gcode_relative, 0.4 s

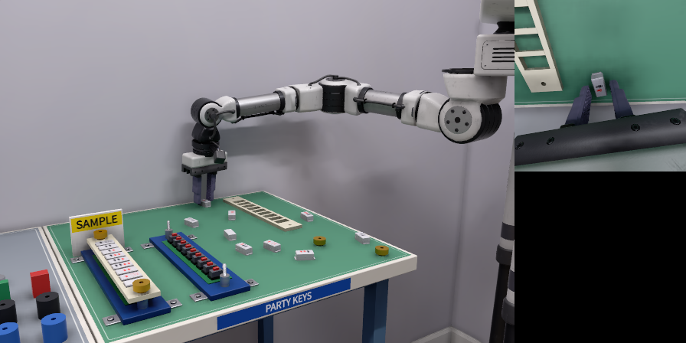R 857 125 842, 10 -4 -99, 40 92 0, 30. Base. Camera 239 1177 1186, 39 -89 -22, -92 -40 -1

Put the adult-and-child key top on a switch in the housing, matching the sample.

G91 G1 X0.4 Y-0.1 Z-1.7 A0.0 B0.0 C0.0 S21.9
